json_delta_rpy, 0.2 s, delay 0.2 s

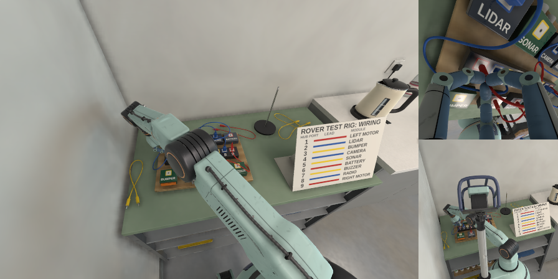R 578 298 940, 1 -34 -94, -6 -94 33, 4, tips 0 -14 137, 8 0 132, -8 0 132. Base. Camera 48 195 1554, 67 -12 -73, -18 -98 0

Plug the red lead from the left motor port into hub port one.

{"arm": {"position": {"x": 0.2, "y": -0.3, "z": -4.4}, "grip": 0.00, "thumb": {"thumb_x": 0.0, "thumb_y": 3.6, "thumb_z": -3.3}}}
